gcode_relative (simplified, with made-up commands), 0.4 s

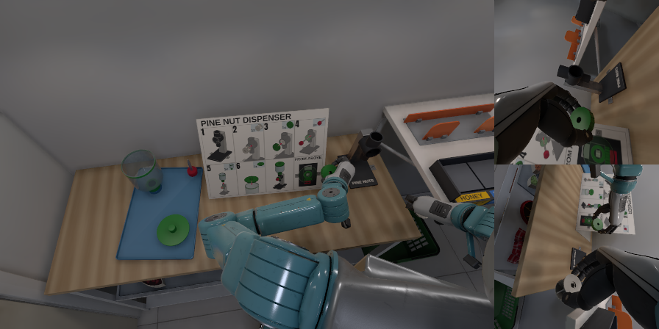R 428 -92 132, 45 -25 -85, 28 95 -13, 36, tips 15 21 124, 21 71 125, 4 71 125. L 466 177 122, 47 34 -82, -85 42 -31, 44, tips 15 -16 124, 21 -75 125, 4 -75 125. Base. Camera -26 244 836, 50 23 -84, 37 -93 -3

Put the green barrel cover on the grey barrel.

T1 G91 G1 X0.0 Y0.0 Z0.0 A0.0 B0.0 C0.0 S20.7
T2 G91 G1 X0.0 Y0.0 Z0.0 A0.0 B0.0 C0.0 S29.0
M100 (base) -0.4 1.4 0.1
